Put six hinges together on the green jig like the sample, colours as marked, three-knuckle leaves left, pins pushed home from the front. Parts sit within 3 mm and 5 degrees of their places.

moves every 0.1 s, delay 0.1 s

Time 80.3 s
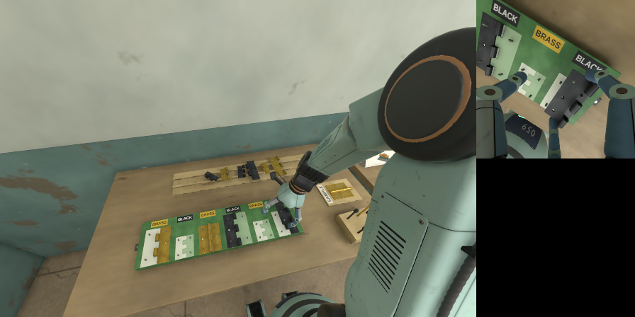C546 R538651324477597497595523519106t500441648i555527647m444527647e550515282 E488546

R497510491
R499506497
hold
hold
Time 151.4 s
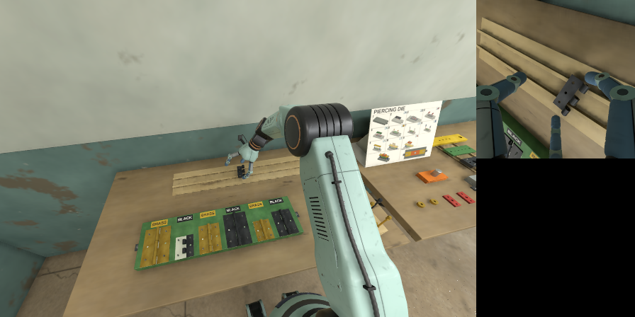C546 R500659389454589496588546507103t500441647i552530646m449530647e539552322 E488546

R500510500t500511500i489494500m510494500
R500505500t500511500i489494500m510494500
Rt500508500i489494500m510494500
R500501500t500504500i500501500m499500500
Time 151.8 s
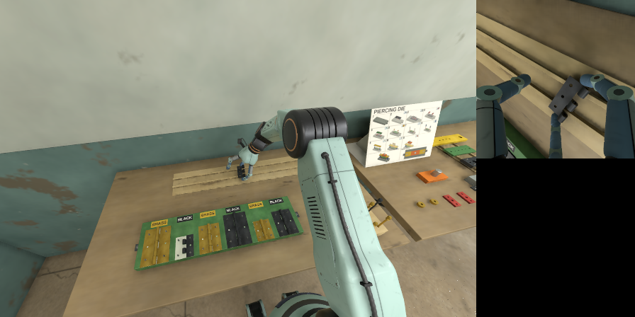C546 R500663389454589496588546507084t500451647i544525647m456525647e539554323 E488546

Rt500507500i501501500
Rt500501500i497500500m503500500
Rt500503499i491496499m509497499
R500500500t500505499i486493499m514494499
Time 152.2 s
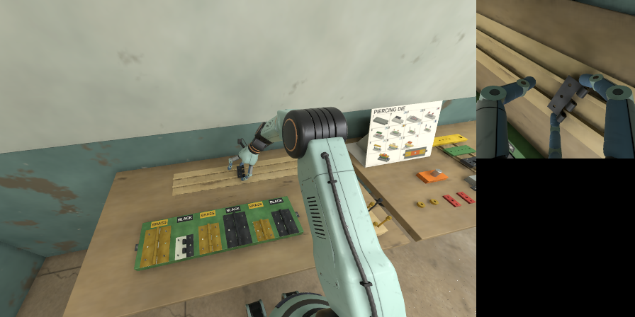C546 R500663389454589496588546507080t500456647i543524647m456524647e539554323 E488546

R500499500t500507499i485492498m515493498
R500498500
R500495500
R500491500
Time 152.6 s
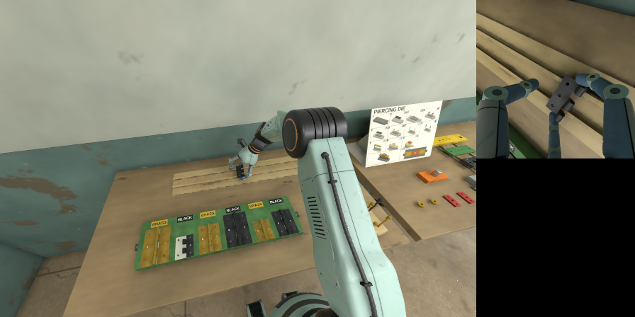C546 R500662389454589496588546507072t500462646i542519647m456521647e539554322 E488546

R500486500
R500481500
R500477500
R500476500
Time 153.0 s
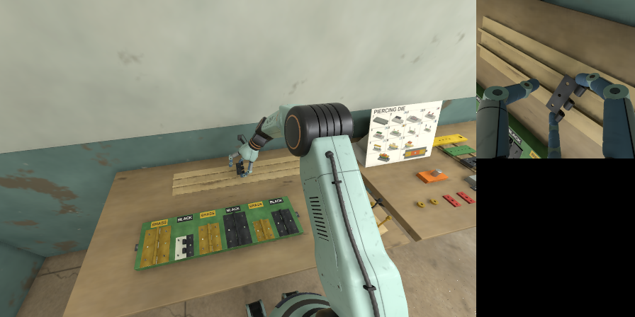C546 R500654389454589497588546507072t500462646i542519647m456521646e539549320 E488546

R500484500
hold
hold
hold
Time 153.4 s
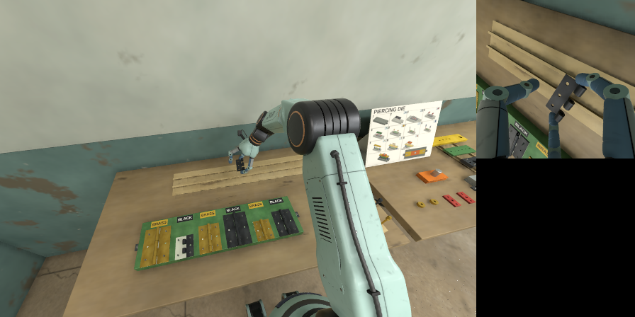C546 R500650389454589497588546507072t500462646i542519647m456521646e539547319 E488546

R497500495
R494500489
R488499480500500499500
R482499470500499499500
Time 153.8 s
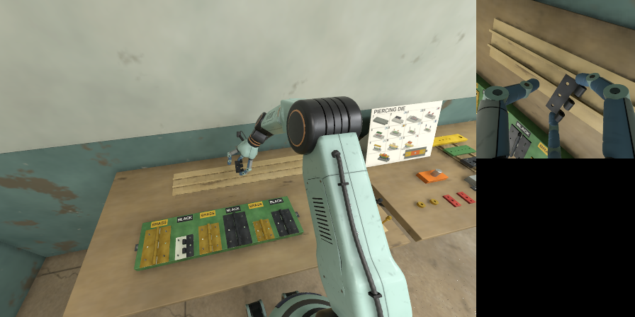C546 R497651384454589497589546507072t500462646i542519647m456521646e538544316 E488546

R475499459500499498500
R470499451500498498500
R466499445500498497500
R466500444500498497500
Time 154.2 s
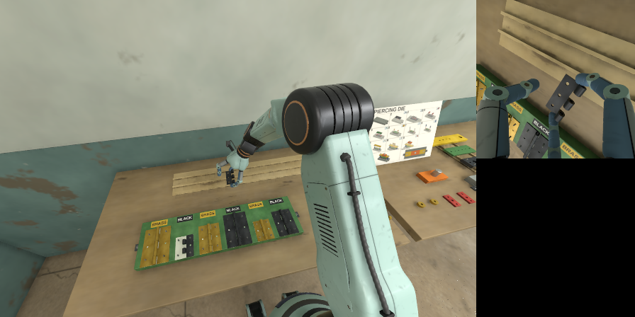C546 R485650364457590496590543509072t500462646i542519647m456521646e532534306 E488546

R465500442500497496500
R466499442500497496500
R465499442500497496500
R466499444500497497500
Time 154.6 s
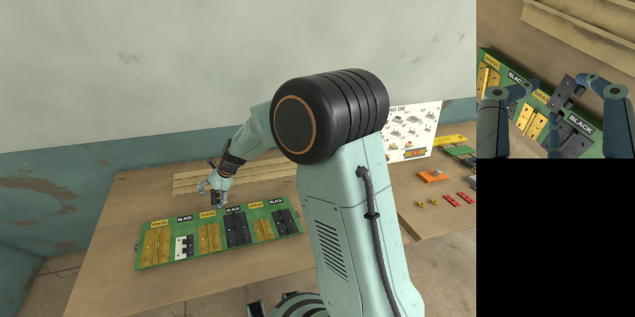C546 R470650339463593496592537513072t500462646i542519647m456521646e525526294 E488546

R466499443499498497500
R466499443499498497500
R466501444500498497500
R468502447500498498500
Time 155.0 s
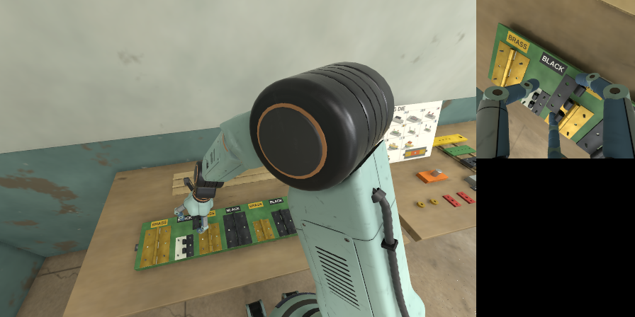C546 R456650314467594495593533516072t500462646i542519647m456521646e517523283 E488546

R474506456
R481509468
R488511480
R494510491
